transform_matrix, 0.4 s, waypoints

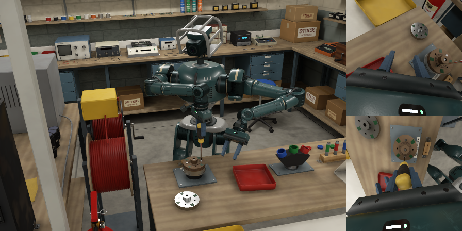R 457 109 247, 0 0 -100, -68 -73 0, 29. L 487 250 159, 67 -23 -71, -32 -95 0, 50. Base. Camera 1789 441 962, -86 -30 -42, -32 95 -3
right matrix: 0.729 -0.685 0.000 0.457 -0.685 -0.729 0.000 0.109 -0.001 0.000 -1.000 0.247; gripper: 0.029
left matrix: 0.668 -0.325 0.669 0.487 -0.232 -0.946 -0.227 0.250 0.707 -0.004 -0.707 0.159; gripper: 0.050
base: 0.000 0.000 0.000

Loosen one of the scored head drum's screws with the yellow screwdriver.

right matrix: 0.975 0.224 -0.001 0.457 0.224 -0.975 0.001 0.111 -0.001 -0.001 -1.000 0.245; gripper: 0.000
left matrix: 0.669 -0.325 0.669 0.487 -0.232 -0.946 -0.227 0.250 0.707 -0.003 -0.708 0.159
